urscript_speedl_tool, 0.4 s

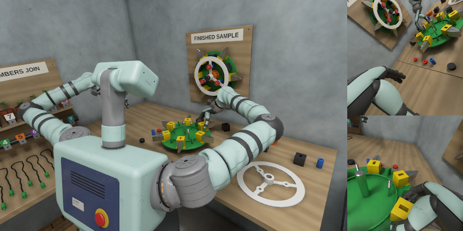R 97 445 829, -42 86 -28, -31 16 94, 44, tips 13 11 104, 20 67 106, 5 67 105. L -346 344 938, 0 100 -1, -90 0 -43, 81, tips 13 10 103, 20 -90 104, 6 -89 105. Base. Camera 1363, -4 41 91, 99 11 0

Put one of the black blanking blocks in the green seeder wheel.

speedl(in_tool([0.030, 0.000, -0.059, 0.00, -0.07, -0.04]), a=5) # right
rq_move(102) # right
set_thumb([0.000, -0.005, 0.000]) # right
set_index([0.000, 0.006, 0.000]) # right
set_middle([0.000, 0.008, 0.000]) # right
speedl(in_tool([0.000, 0.000, 0.000, 0.00, 0.00, 0.00]), a=5) # left
rq_move(76) # left
set_thumb([0.000, -0.045, 0.004]) # left
set_index([0.000, 0.041, 0.003]) # left
set_middle([0.000, 0.032, 0.000]) # left
set_base([0.000, 0.000, 0.000])
